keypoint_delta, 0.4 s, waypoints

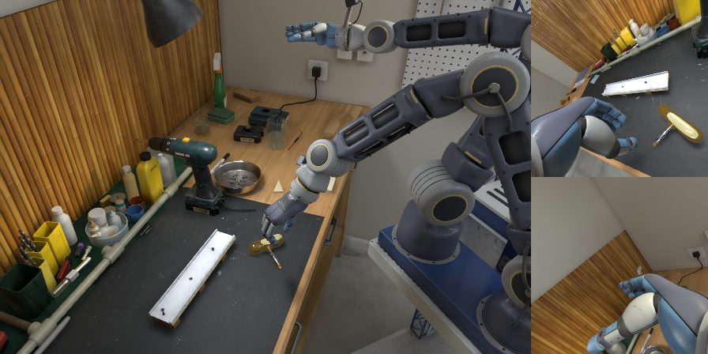R 64 308 1026, -99 9 -10, -9 12 99, 81, tips 13 -10 103, 18 89 104, 3 90 105, -11 90 102. L 24 660 701, -1 99 11, 90 -4 44, 27, tips 12 -20 105, 18 -60 105, 3 -59 105, -10 -60 102. Camera 787, -1 59 81, 100 1 0

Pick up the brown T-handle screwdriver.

R500500500500500500500500500 L490548533510501479510502479t500501500i500500500m500500500r500501500
